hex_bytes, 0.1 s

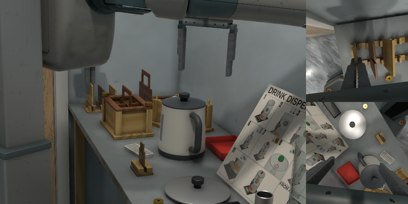R 153 288 1380, 0 100 0, -90 0 44, 128. L -238 514 1964, 0 100 0, 94 0 33, 5. Base. Camera 597, 1 27 96, 100 -3 0

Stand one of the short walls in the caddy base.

8008008008008008000007D28247467FE8017C6FF9800800800
